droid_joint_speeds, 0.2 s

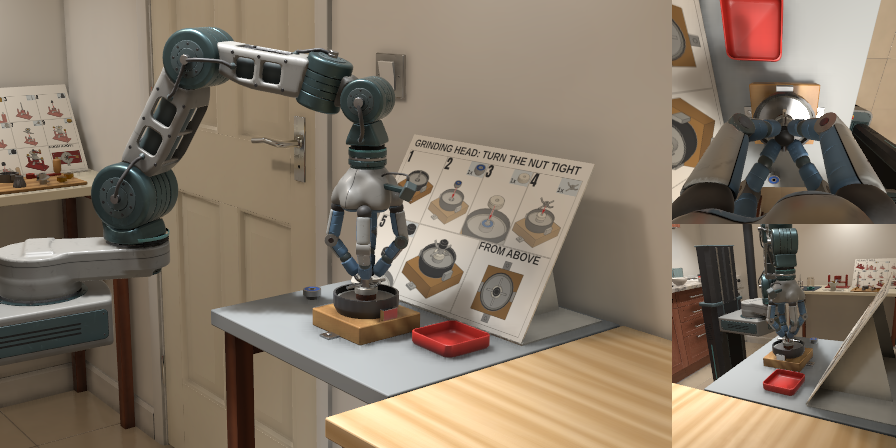R joints 19 35 22 86 0 71 167, 465 -387 104, 0 0 -100, -76 65 0, 20, tips 0 -19 157, 20 0 157, 0 20 157, -19 0 157. Torso joints 512. Base. Camera -410 -1645 523, 53 82 -22, 84 -54 0

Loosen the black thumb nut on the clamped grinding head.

[0.10, -0.13, -0.05, 0.07, 0.00, -0.01, -0.97, 0.97, 0.000, 0.000, 0.000, 0.000, 0.000, 0.000, 0.000, 0.000, 0.000, 0.000, 0.000, 0.000, 0.000, 0.000, 0.000, 0.00]
